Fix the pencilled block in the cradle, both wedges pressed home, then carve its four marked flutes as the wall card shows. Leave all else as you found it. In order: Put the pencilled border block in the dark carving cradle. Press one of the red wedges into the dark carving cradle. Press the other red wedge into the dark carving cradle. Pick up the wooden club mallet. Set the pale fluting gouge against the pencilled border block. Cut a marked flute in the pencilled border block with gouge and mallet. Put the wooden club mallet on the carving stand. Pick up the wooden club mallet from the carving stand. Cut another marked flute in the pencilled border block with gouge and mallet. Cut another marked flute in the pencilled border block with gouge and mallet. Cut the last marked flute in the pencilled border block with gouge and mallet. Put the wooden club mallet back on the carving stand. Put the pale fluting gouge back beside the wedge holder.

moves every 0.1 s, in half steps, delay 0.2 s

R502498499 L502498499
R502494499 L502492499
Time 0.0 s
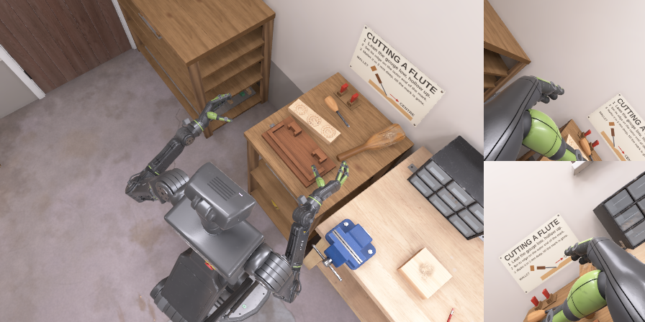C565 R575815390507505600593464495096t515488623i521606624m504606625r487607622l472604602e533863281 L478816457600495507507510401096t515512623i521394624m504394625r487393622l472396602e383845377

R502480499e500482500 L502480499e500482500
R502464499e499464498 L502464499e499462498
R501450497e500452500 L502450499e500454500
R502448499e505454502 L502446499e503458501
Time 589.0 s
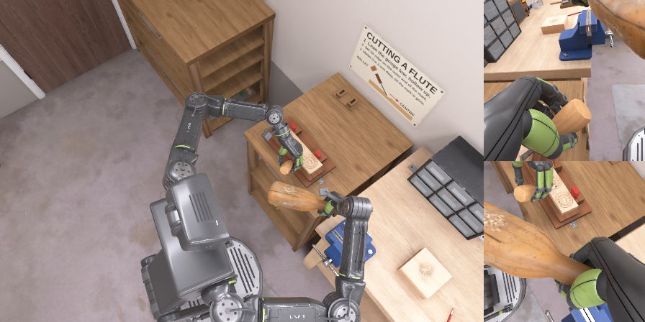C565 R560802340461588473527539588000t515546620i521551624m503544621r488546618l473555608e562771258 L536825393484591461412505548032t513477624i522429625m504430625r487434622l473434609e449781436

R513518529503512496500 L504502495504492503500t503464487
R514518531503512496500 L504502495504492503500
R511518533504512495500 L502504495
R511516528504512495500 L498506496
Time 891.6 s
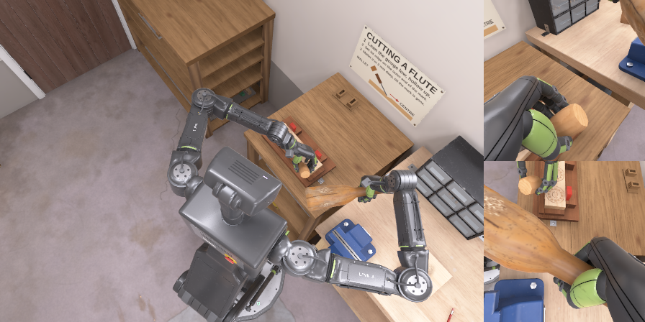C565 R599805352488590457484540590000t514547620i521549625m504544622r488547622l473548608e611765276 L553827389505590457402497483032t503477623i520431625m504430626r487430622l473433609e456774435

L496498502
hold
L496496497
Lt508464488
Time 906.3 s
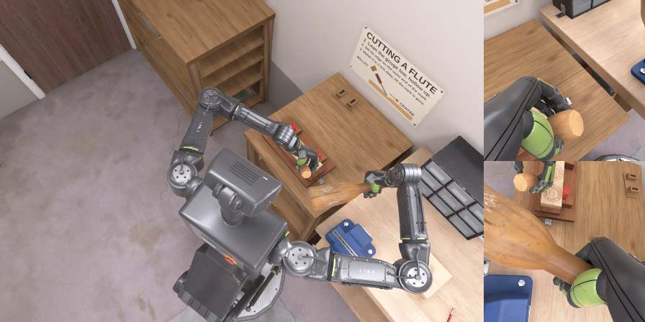C565 R604803354493589456477542588000t514548620i521547624m504544622r488547622l473548608e612765280 L555826388501588453409482464027t491476620i521436624m506431625r488426622l473432609e462772434

R479604677515562478500 L497500504
R481590663516556480500
R492500511504504503500
R509402361491456525500t509539473i497479487 Lt530464491i500510496m499509497r500507498l500502500
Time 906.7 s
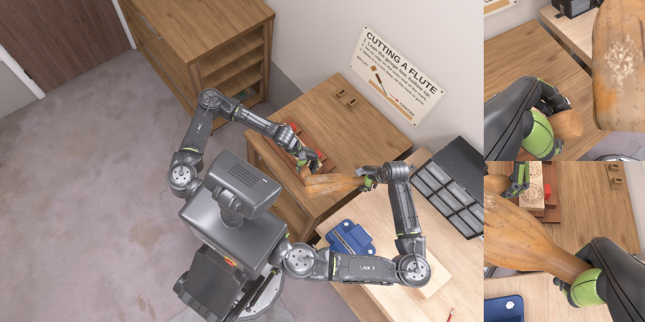C565 R602814370493593464502537593000t514549620i521547624m504544622r488547622l473548608e613767290 L555826387501589454409482463027t490476620i521436624m506431625r488426622l473432609e462771434

R514396340490456524500t509537474i497476485 Lt530464491l500502500
R502444415496476514500t508535475 Lt525463490i499513495r500506498
R499484485t508534476i496472482 Lt515463488i498518493r500503499l500502500
Lt510463487i498521493r500502500
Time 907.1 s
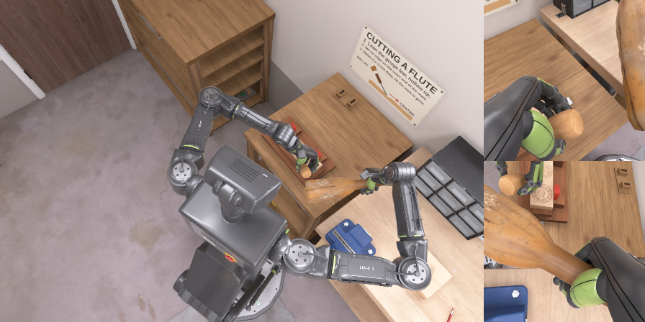C565 R603806357492591459484540590000t514549619i521547624m504544623r488547622l473548608e612765280 L555826387501589454409482464030t497477622i522434625m505430625r488428622l473432609e463771434

R497494511498502505500 Lt509463487
Lt509464488i499520493l500501500
Rt508534477
Lt511465489i498518494r501505499l500502500
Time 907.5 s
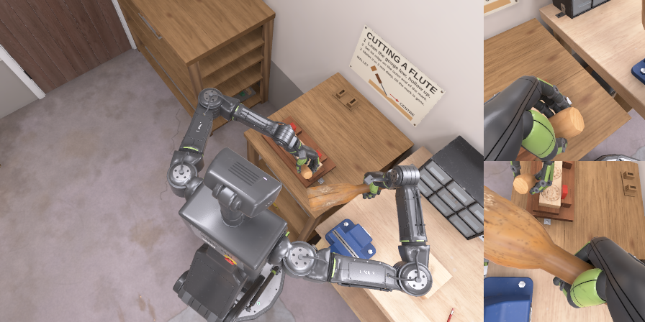C565 R603805356493590458481540590000t514549619i521546624m504544623r488547622l473548608e612765280 L555826388501588453409482463030t495476621i522433624m505430625r488427622l473433609e462772434

R495494496
R496494497 L496496497t511466490i498516494
R496494497 L496496497
hold
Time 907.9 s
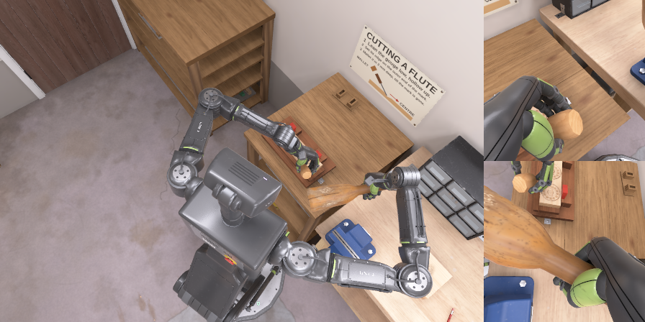C565 R603805355492590458482540590000t514549619i521547624m504544623r488547622l473548608e612765279 L555826387501589454409482464028t491476620i521435624m505430625r488426622l473432609e463771434

L498498496i499515495l502503499
hold
hold
R497494499 L499490498t513467491r500505499l502502500
